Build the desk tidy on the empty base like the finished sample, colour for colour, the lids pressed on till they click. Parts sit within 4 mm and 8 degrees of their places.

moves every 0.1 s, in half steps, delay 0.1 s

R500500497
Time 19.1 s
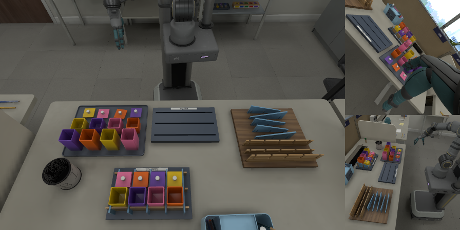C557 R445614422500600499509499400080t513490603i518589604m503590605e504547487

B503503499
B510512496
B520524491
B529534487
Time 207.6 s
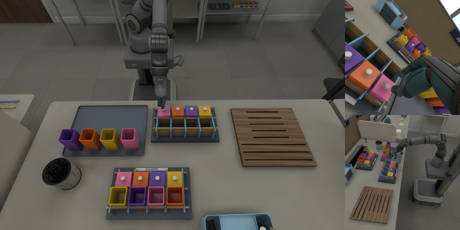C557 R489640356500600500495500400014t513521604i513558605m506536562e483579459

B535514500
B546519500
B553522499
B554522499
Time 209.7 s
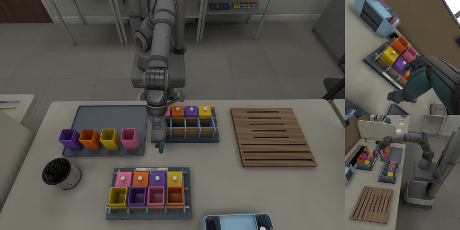C557 R486639315500600500495500400038t513505605i513575605m506536563e490577418

R369492493500496500500
R368494502
R370494510e451496487
R373494519500498500500e454498493
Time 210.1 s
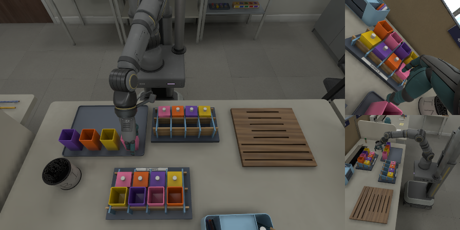C557 R461638314500600500497500400040t513503604i513576605m506536563e478575414

R375494525e455498494
R375494533499498498500e452496500
R378494540499498498500
R385496545500498500500
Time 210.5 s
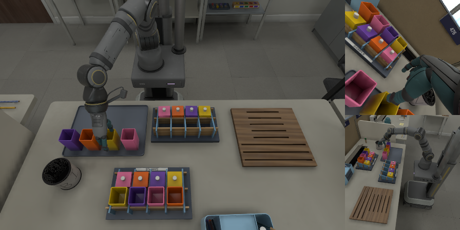C557 R439637319500600500499500400040t513503604i513576605m506536563e469575413

R394500543500498500500
R416506531
R441510520500498500500
R465514509
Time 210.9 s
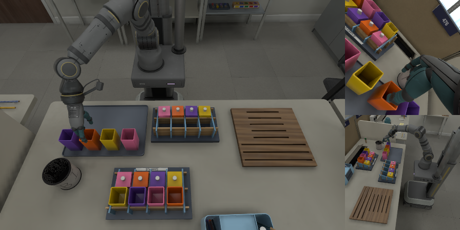C557 R423637325500600500500500400040t513503604i513576605m506536563e464575414

R483514505
R493510501
hold
hold
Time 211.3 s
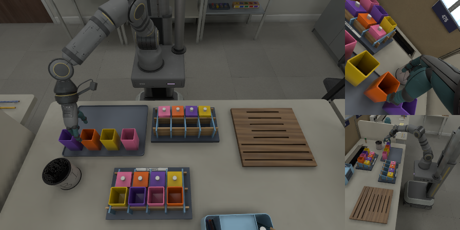C557 R418639326500600500500500400040t513503604i513576605m506536563e462576413

hold
R500516500
R501532502
R501548502
R500550500
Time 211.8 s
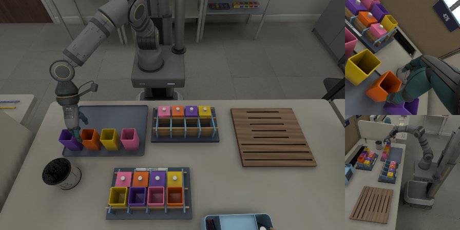C557 R418643327500600500500500400040t513503604i513576605m506536563e462576412

R500546500
R500536500
R500522500
hold
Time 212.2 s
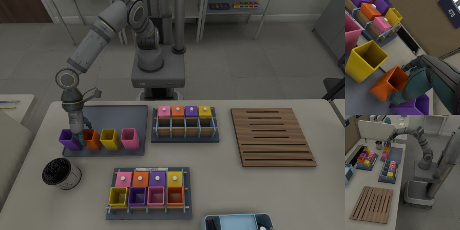C557 R418650327500600500500500400040t513503604i513576605m506536563e461577411

hold
hold
Rt500503500i500497500
Rt500505500i500494500
hold
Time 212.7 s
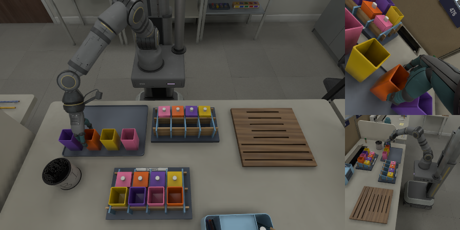C557 R418651327500600500500500400037t513505604i513573605m506536563e461577410

Rt500504500i500494500
Rt500503500i500495500
Rt500503500i500495500
Rt500502500i500497500
Rt501510499i501490499m500500498
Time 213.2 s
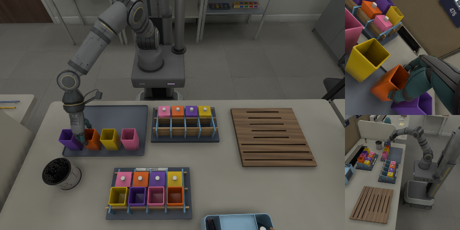C557 R418651327500600500500500400030t513509604i513567605m506536562e461577410

Rt501518498i502482497m500500497
Rt501521497i502480496
R500494500t501522496i502478495m500500497
R500472500m500500497
R500442500
R500408500m500500497
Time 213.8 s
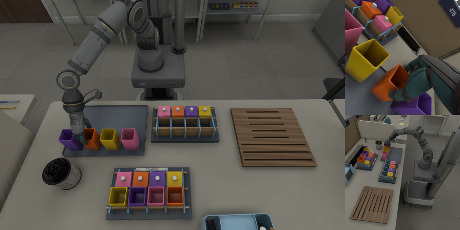C557 R418650327500600500500500400028t513510604i513566605m506536558e461577411

R500386500
R510382502
R525394504502500499500m500500498e517486522
R556422509e528480534
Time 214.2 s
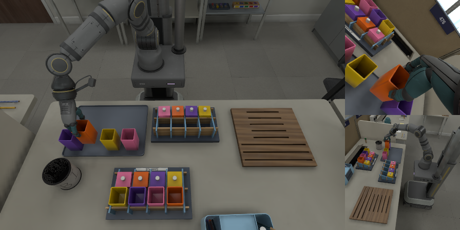C557 R419630327500600500500500400028t513510604i512566605m506536555e463573416

R588450513500500497500
R614476517499500496500m500501499
R626492522500500494500
R630502521
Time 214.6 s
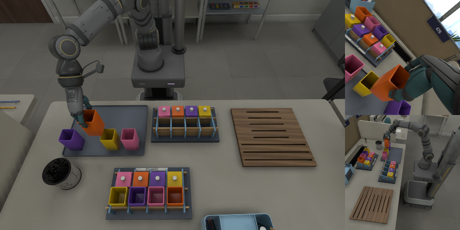C557 R432622329502600500500500400029t513510604i512566605m506537554e467570423

R632504523502500496500
R633506521502500496500
R632506523500500494500
R633506521
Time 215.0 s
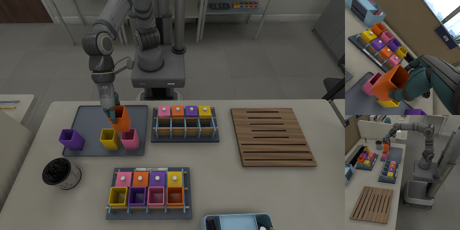C557 R458623333504600500500500400029t513510604i512566605m506537553e469566436

R630506521500500494500
R632506520500500494500
R630506521500500494500
R632506523500500494500
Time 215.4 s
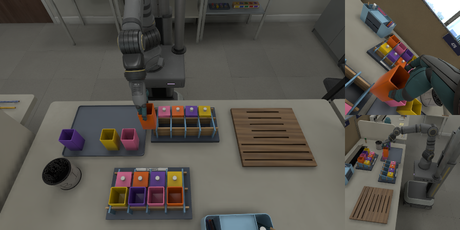C557 R482624336507600500500500400029t513510604i512566605m506537553e469565440

R632506523500500494500
R633506521500500494500
R632506520500500494500
R630506521500500494500
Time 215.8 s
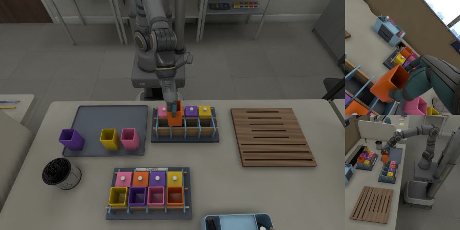C557 R505625340510600500500500400029t513510604i512566605m506537553e473565439

R625508521
R604512518499500496500
R574516512
R542518506
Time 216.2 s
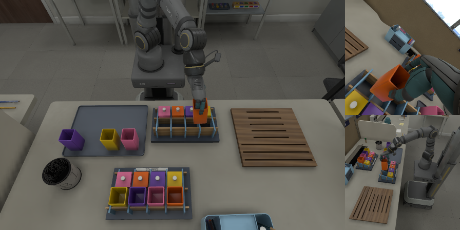C557 R526627344512599500500500400029t513510604i512566605m506537553e479567436

R521518503500500497500
R507512502
hold
hold
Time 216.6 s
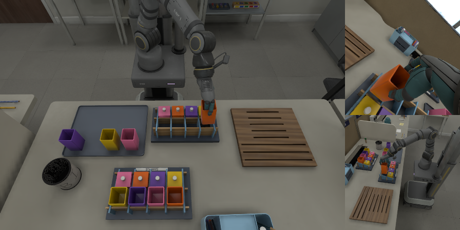C557 R530630344513599500500500400029t513510604i512566605m506537553e481567435

hold
hold
hold
R496498498
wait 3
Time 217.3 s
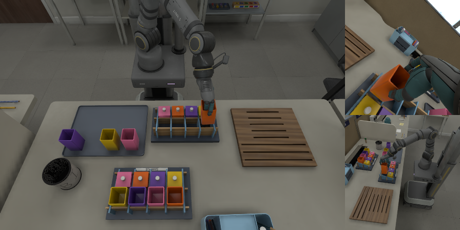C557 R530630344513599500500500400029t513510604i512566605m506537553e480567435

hold
R497504500499498498500
R498508501
R498512501500498497500
R500514500
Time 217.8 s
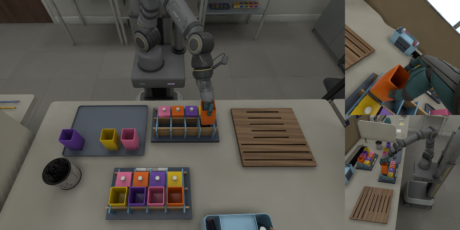C557 R530631344514599500501499400029t513510604i512566605m506537553e480567436

R499514498
R497514500
R495510497
R493506492
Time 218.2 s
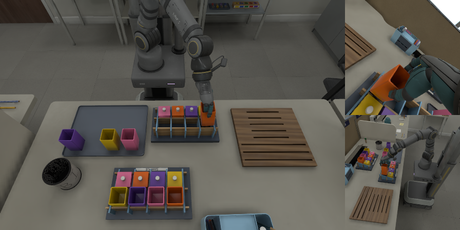C557 R530633344515599500501500400029t513510604i512566605m506537553e481567435

R491502489
R495504491500500503500
R498506494500500506500
R503510497500500506500
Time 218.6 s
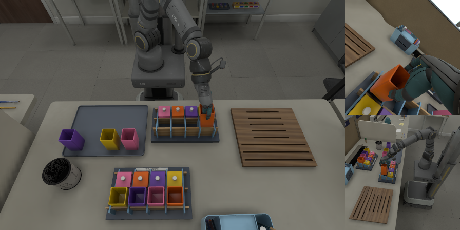C557 R529634343513599500501500400029t513510604i512566605m506537553e481568434

R506510498498500507500
R507510499499500508500
R507510499499500508500
R507512502499500508500
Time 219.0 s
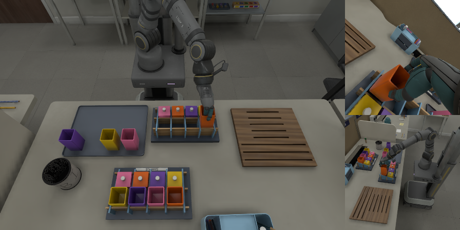C557 R530636343508600500501500400029t513510604i512566605m506537553e484568433

R507512502499500508500e518504500
R505512503e518504500
R505510503500500506500t500522496m500501499
R503510503500500506500
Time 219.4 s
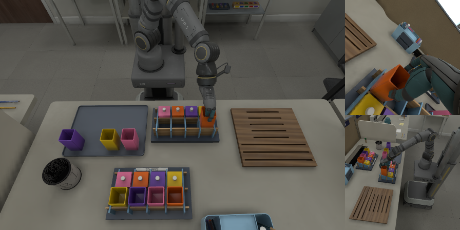C557 R532639343504600500501499400029t513510604i512566605m506538553e486569433

R501512502
R500514500
R499514498
R499514498
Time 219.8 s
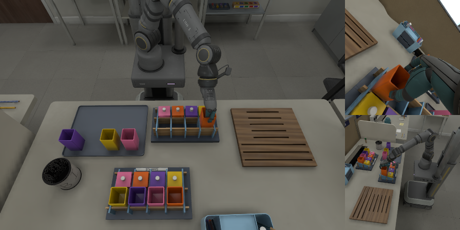C557 R532641344502600499501499400029t512510604i512566605m506538552e488570433

R497512500
R498512501
R498512501
R500514500
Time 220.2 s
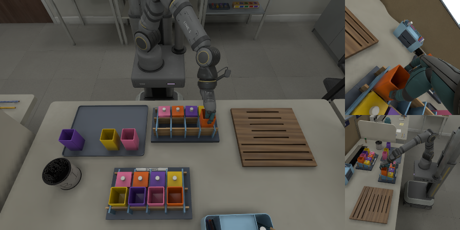C557 R532643344502600499501499400029t512510604i512566605m506538552e488570432

R499514498
R499514498501500502500
R499512498
R499512498
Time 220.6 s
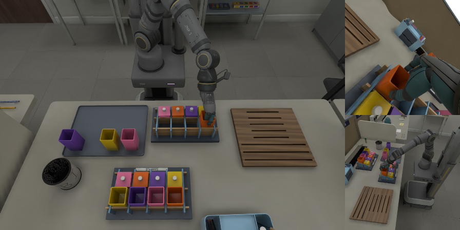C557 R532646344502600500501500400029t512510604i512566605m506538552e489570432

R500512500
R497510500
R497506500
R497502500
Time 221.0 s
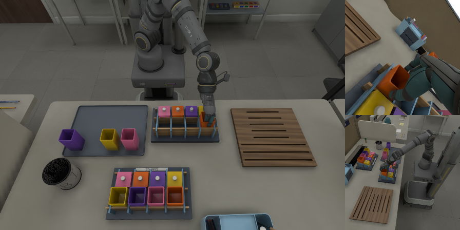C557 R532648344502600500501500400029t512510604i512566605m506538552e490571431

hold
Rt502521497
hold
Rt501512499i501488499
Rt500501500i500499500
Rt500499500i500501500
Rt500499500i500501500
Rt500498500i500501500
Rt500498500i500502500
Rt500493500i500507500m500499503
Rt501495500m500498506
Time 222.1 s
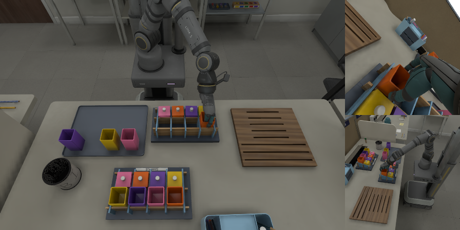C557 R532648344501600500501500400035t512507604i512570605m506538552e490571431

Rm500498506
Rm500499506
R499488498m500500504
R499464498m500501503
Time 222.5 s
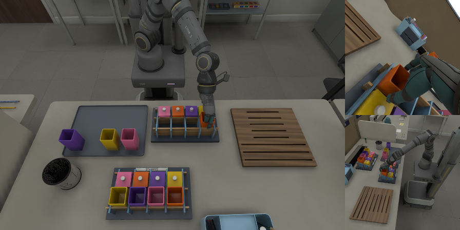C557 R532648344501600500501500400041t513502604i512576605m506536560e490571431

R486444496t500501500
R465436491
R436444485
R406460478
